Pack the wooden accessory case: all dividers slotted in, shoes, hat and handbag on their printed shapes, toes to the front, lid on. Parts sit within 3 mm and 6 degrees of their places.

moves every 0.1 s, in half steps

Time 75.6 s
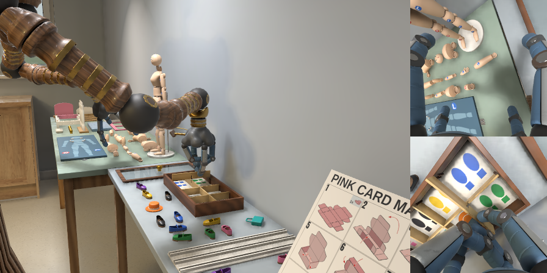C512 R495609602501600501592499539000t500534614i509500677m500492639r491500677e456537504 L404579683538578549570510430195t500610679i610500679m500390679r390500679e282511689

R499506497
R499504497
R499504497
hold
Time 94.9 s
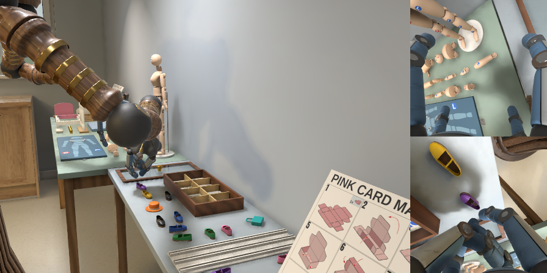C512 R438609598478594527432466564000t500535615i515500679m500493640r485500679e455540475 L404579683538578549570510430195t500610679i610500679m500390679r390500679e282511689

Rt500499506i507500501
Rt500499505i503500500r497500500
hold
Rt500499506
Rt500500507
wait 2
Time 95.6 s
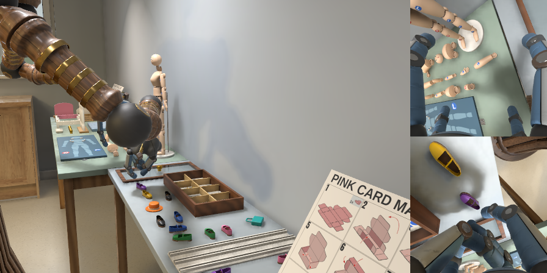C512 R438609598478594527432466564000t500535614i519500679m500492639r481500679e455540475 L404579683538578549570510430195t500610679i610500679m500390679r390500679e282511689

R501506498
R502516497500498500500
R501524494t500499506
R501528494500498500500t500499505m500492488
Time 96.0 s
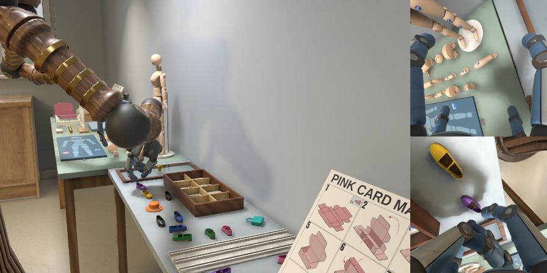C512 R438611598478594527431466564000t500535615i519500679m500493640r481500679e454541475 L404579683538578549570510430195t500610679i610500679m500390679r390500679e282511689

R499526497
R496520502t500499506
R496514502t500500507
R497510501
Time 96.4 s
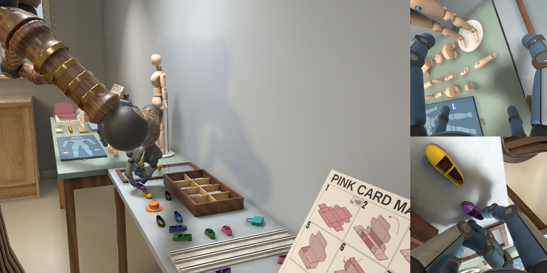C512 R438617598478594526431466563000t500535614i519500679m499492639r481500679e453543476 L404579683538578549570510430195t500610679i610500679m500390679r390500679e282511689

hold
hold
hold
Rt500499506i484500491r515500492
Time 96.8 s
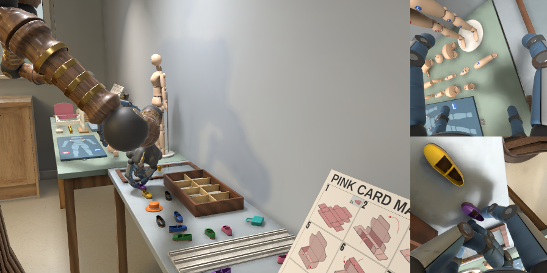C512 R438618598478594526431466563000t500535615i519500679m499493640r481500679e453543476 L404579683538578549570510430195t500610679i610500679m500390679r390500679e282511689

Rt500499505r516500491
Ri485500491r515500491
Rt500499506i485499490r515500490
Rt500500507
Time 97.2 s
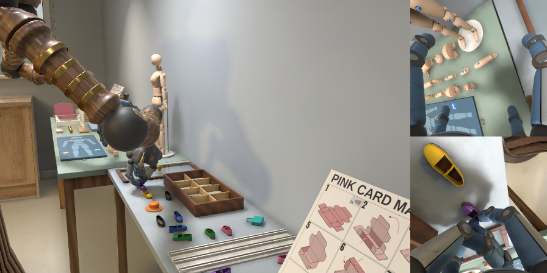C512 R438618598478594526431466563000t500535614i511500675m499492640r488500675e453543476 L404579683538578549570510430195t500610679i610500679m500390679r390500679e282511689

hold
Ri485500490
hold
hold
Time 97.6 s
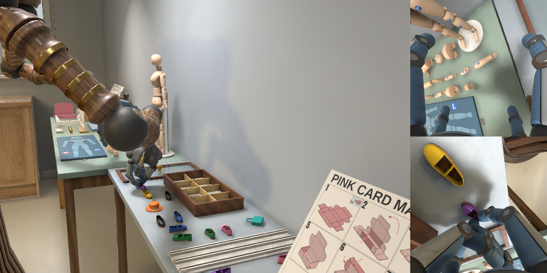C512 R438618598478594526431466563000t500535615i511500675m499493640r488500675e453543476 L404579683538578549570510430195t500610679i610500679m500390679r390500679e282511689

R499496497
R499492497
R500482496
R504470493
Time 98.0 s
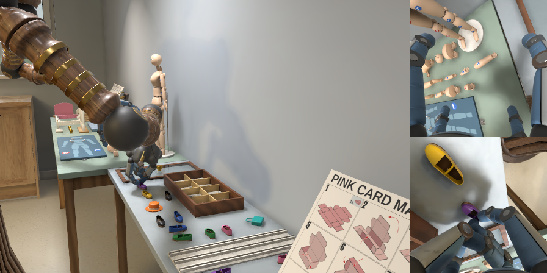C512 R438616598478594526431466563000t500535615i511500675m499493640r488500675e453542475 L404579683538578549570510430195t500610679i610500679m500390679r390500679e282511689

R516458489498502499500e519478492
R530452481497506498500e523474488
R547454472492520498500e518476485
R564462464486534496500e514480485
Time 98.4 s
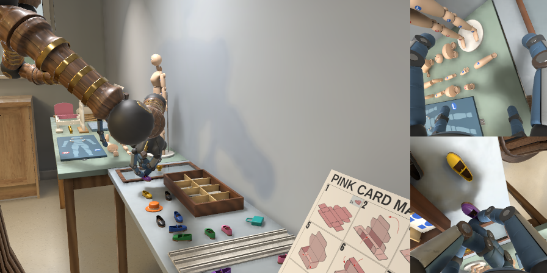C512 R445606594481595525435469570000t500535615i511500675m499493639r488500675e457538472 L404579683538578549570510430195t500610679i610500679m500390679r390500679e282511689

R578476456480552495500e510486487
R587490452477566491500e505492491
R593496451478574487500e500498496
R594498449480578483500e498502499
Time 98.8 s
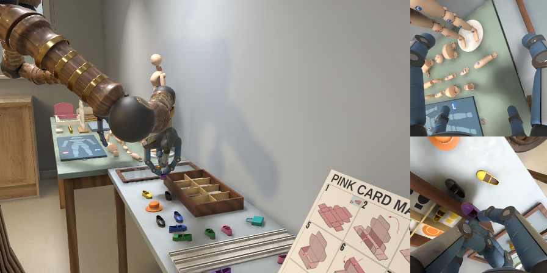C512 R465603584497599515474485595000t500535615i511500675m499493640r488500675e458536469 L404579683538578549570510430195t500610679i610500679m500390679r390500679e282511689

R594500449484580481500e494508499
R594498449488580477500e492510502
R594500449492580474500e490512501
R595500447496580472500e488516504
